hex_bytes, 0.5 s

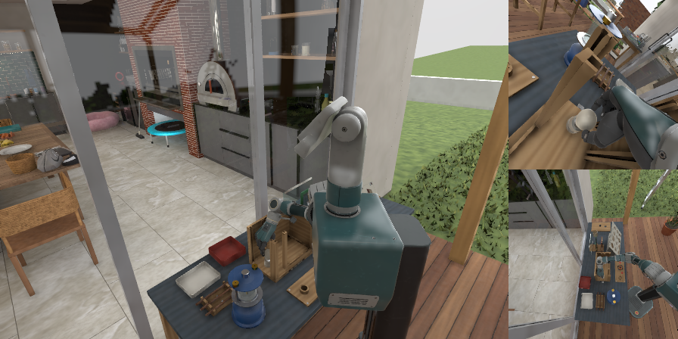R 14 943 1082, -2 100 -2, -66 -3 -75, 29, tips 14 16 125, 15 75 125, 6 45 70, -10 42 62, -21 40 56. Base. Camera 1803, -2 43 90, 100 5 0

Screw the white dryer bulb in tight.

800800800800800800DFB7378B98028CF74C7F6800800800800800800800800800800800800
